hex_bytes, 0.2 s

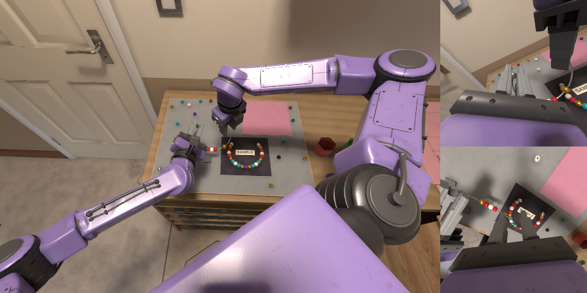R 26 546 410, 0 100 10, 77 -6 64, 30. L -76 533 409, 18 14 97, 81 54 -23, 13. Base. Head -32 58. Camera 1505, 0 85 53, 100 0 0

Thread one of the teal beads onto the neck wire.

80B8037F8800800800ADE800800800800800800FF8800800800800800
